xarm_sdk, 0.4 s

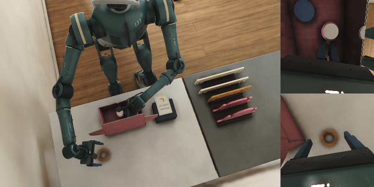R 631 -326 74, 17 48 -86, 94 -34 -1, 98. L 447 -119 26, -9 -31 -94, -95 30 0, 12. Base. Camera 787 -150 1381, -30 10 -95, 32 95 0
right.set_servo_cartesian([631.1, -325.8, 74.0, -179.6, -30.8, 69.7])
right.set_gripper_position(755)
left.set_servo_cartesian([447.2, -119.5, 25.8, -179.7, -19.2, -107.6])
left.set_gripper_position(91)
base.move(0.0, 0.0, 0.0)

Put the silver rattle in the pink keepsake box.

right.set_servo_cartesian([630.9, -325.2, 66.2, -179.6, -30.8, 69.7])
left.set_servo_cartesian([447.0, -119.6, 17.5, -179.8, -19.0, -107.4])
left.set_gripper_position(59)
base.move(-0.1, 0.0, 0.0)
